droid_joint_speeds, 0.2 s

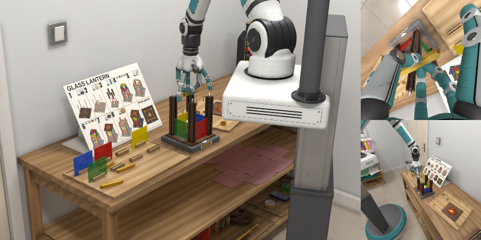R joints 50 40 108 1 32 -21, 385 -383 257, 0 1 -100, 87 -50 0, 7, tips 0 -12 145, 90 -29 145, 6 10 145, -6 9 145, -89 -29 145. Torso joints 860. Base. Camera -44 1577 988, 21 -90 -39, -97 -24 1

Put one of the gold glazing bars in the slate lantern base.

[0.35, 0.18, -0.32, 0.00, 0.15, -0.35, 0.90, 0.000, 0.000, 0.000, 0.000, 0.000, 0.000, 0.000, 0.000, 0.000, 0.000, 0.000, 0.000, 0.000, 0.000, 0.000, 0.000, 0.000, 0.000, 0.00]
